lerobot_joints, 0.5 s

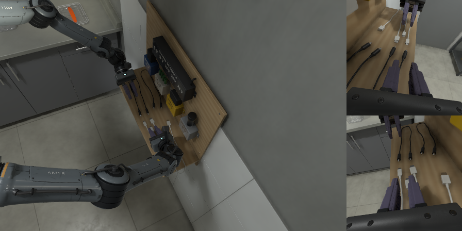R joints 63 22 -119 42 6 55 -119, 581 -94 45, 0 88 -47, 100 0 0, 20. L joints 63 31 -113 54 -2 50 -127, 567 119 53, 5 -88 -47, -100 -5 0, 23. Torso joints 585. Base. Camera 341 -545 1055, 31 41 -86, 89 -45 10
{"right_j1.pos": 62.8, "right_j2.pos": 22.2, "right_j3.pos": -118.7, "right_j4.pos": 42.1, "right_j5.pos": 6.2, "right_j6.pos": 55.4, "right_j7.pos": -119.3, "right_grip.pos": 21, "left_j1.pos": 63.3, "left_j2.pos": 30.7, "left_j3.pos": -112.9, "left_j4.pos": 53.6, "left_j5.pos": -2.1, "left_j6.pos": 49.8, "left_j7.pos": -126.7, "left_grip.pos": 25, "t1.pos": 585.0, "forward.pos": 0.0, "left.pos": 0.0, "turn_left.pos": 0.0}

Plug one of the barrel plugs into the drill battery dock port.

{"right_j1.pos": 65.4, "right_j2.pos": 26.9, "right_j3.pos": -120.2, "right_j4.pos": 50.2, "right_j5.pos": 6.4, "right_j6.pos": 52.6, "right_j7.pos": -119.7, "right_grip.pos": 21, "left_j1.pos": 63.3, "left_j2.pos": 30.7, "left_j3.pos": -112.9, "left_j4.pos": 53.5, "left_j5.pos": -2.1, "left_j6.pos": 49.7, "left_j7.pos": -126.7, "left_grip.pos": 25, "t1.pos": 585.0, "forward.pos": -0.1, "left.pos": 0.2, "turn_left.pos": 0.0}
